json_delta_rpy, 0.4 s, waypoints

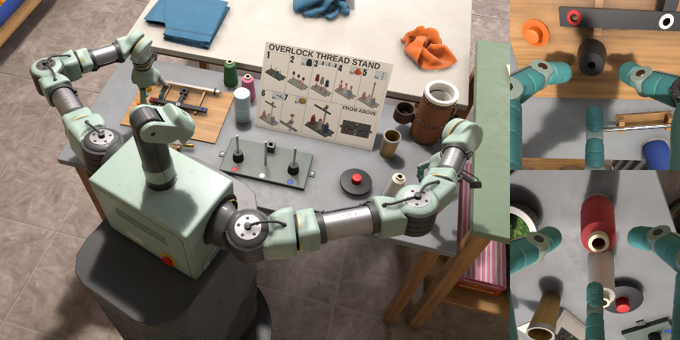R 560 -512 147, 0 0 -100, -71 70 0, 65, tips 0 -41 146, 35 20 147, -35 20 147. L 438 460 89, 0 0 -100, 77 -64 0, 47, tips 0 31 146, 27 -16 146, -27 -16 146. Base. Camera -373 -507 1321, 49 32 -81, 54 -84 -1

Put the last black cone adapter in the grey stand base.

{"right": {"position": {"x": 0.1, "y": -0.1, "z": -0.2}, "rotation": {"roll": 0.1, "pitch": 0.0, "yaw": 0.0}, "thumb": {"thumb_x": 0.0, "thumb_y": 0.0, "thumb_z": -0.1}, "index": {"index_x": 0.4, "index_y": 0.1, "index_z": 0.1}, "middle": {"middle_x": -0.2, "middle_y": 0.0, "middle_z": 0.4}}, "left": {"position": {"x": 0.5, "y": 4.8, "z": -6.8}, "rotation": {"roll": 0.3, "pitch": -0.2, "yaw": 0.1}, "thumb": {"thumb_x": 0.0, "thumb_y": -0.8, "thumb_z": -0.1}, "index": {"index_x": 0.3, "index_y": 0.3, "index_z": -0.1}, "middle": {"middle_x": -0.1, "middle_y": 0.0, "middle_z": -0.1}}}
